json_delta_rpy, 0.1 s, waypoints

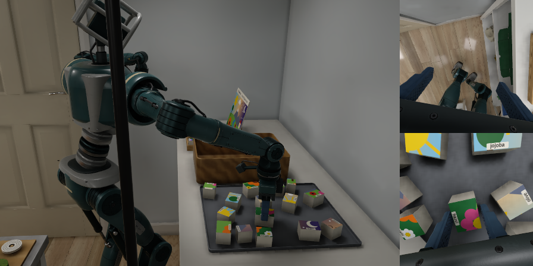R 185 -648 45, -1 0 -100, 83 56 -1, 49. L 379 263 191, 0 0 -100, 42 -91 0, 110. Base. Camera -568 -1120 630, 66 67 -35, 71 -70 1

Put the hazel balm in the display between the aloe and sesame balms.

{"right": {"position": {"x": 0.2, "y": -0.1, "z": -3.1}, "rotation": {"roll": 0.0, "pitch": 0.0, "yaw": 0.7}}, "left": {"position": {"x": -0.1, "y": 0.0, "z": 0.0}}, "base": {"forward": 0.2, "left": -0.1, "turn_left": 0.0}}
